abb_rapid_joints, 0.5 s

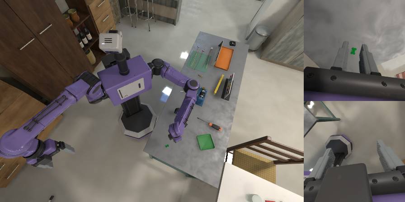R joints 159 -13 -64 81 79 -121 -19, 412 -458 458, 20 8 -98, 9 -99 -7, 94. L joints 86 31 95 89 45 113 109, 549 112 102, 7 4 -100, 100 -3 7, 26. Torso joints 747. Base. Camera 660 -125 1119, -40 21 -89, 49 87 -1
T_ROB_R: MoveAbsJ [158.9,-12.8,-64.1,80.7,78.6,-121.0,-18.7], vmax, fine, tool0;
T_ROB_R: g_MoveTo 94.0;
T_ROB_L: MoveAbsJ [85.7,31.3,95.1,89.4,44.5,113.4,108.5], vmax, fine, tool0;
T_ROB_L: g_MoveTo 25.7;
Set_torso [746.9];
Set_base [0.0,0.0,0.0];

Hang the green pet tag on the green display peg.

T_ROB_R: MoveAbsJ [159.0,-12.8,-64.1,80.7,78.7,-121.1,-18.6], vmax, fine, tool0;
T_ROB_L: MoveAbsJ [80.7,19.1,94.6,75.4,46.4,108.4,105.0], vmax, fine, tool0;
Set_base [-0.2,0.0,0.0];
